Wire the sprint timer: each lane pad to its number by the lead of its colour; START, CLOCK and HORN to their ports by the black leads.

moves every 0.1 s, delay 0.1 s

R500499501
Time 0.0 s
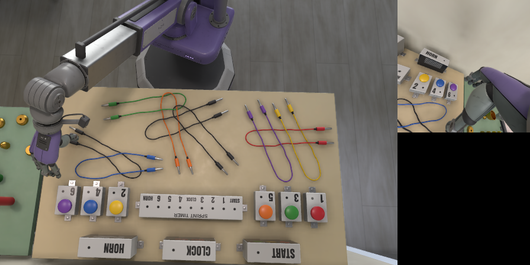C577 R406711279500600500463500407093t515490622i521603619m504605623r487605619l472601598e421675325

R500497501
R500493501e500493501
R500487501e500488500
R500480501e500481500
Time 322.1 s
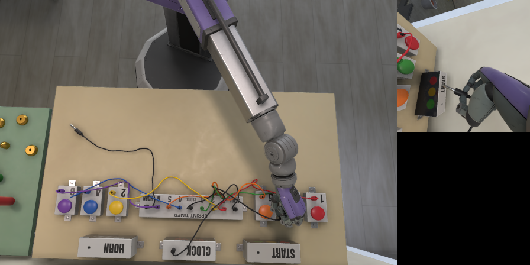C577 R558726234465573441575483436000t517537605i519557602m507533570r492528564l483531556e540689302

R481519455487494519500
R483522464488495518500
R488524473490495516500
R491522482493496511500
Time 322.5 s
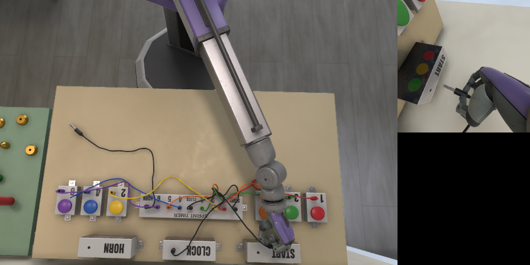C577 R550733215454550427582493444000t518537605i519557602m507533570r492528564l483531556e538702289

R494517488496498505500
R496511493
hold
R499500500500500500500
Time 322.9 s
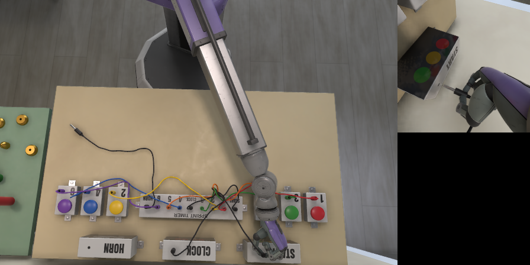C577 R547740209452540422585498447000t518537605i519557602m507533570r492528564l483531556e537711284

hold
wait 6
R499501501501500501500
R499503501503500502500
R499504501
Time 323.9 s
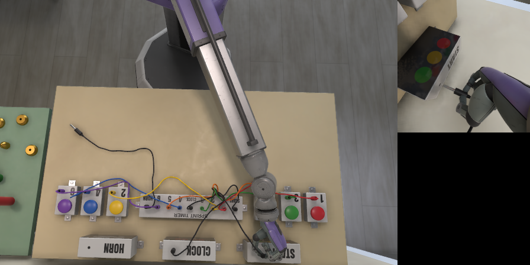C577 R547741208452540422585499447000t518537605i519557602m507533570r492528564l483531556e537712284

R499502500
R499503501
R500503501
R500504501
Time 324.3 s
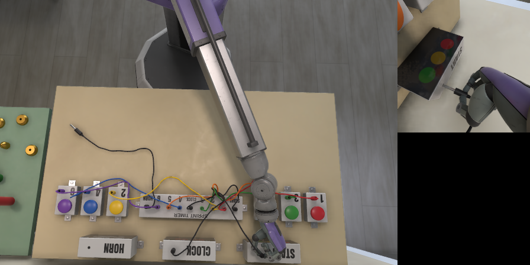C577 R547742208451541423585501447000t518537605i519557602m507533570r492528564l483531556e537712283

R500503501
R499502501
hold
hold
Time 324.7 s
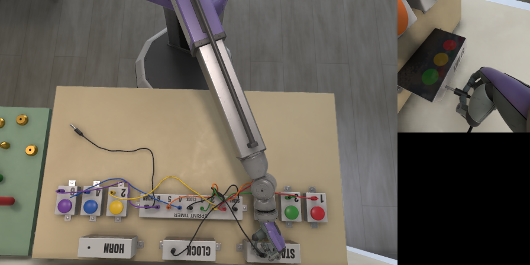C577 R547744208451541423585501447000t518537605i519557602m507533570r492528564l483531556e537714283

hold
R499500501
R499503501
R499506501
R499507500
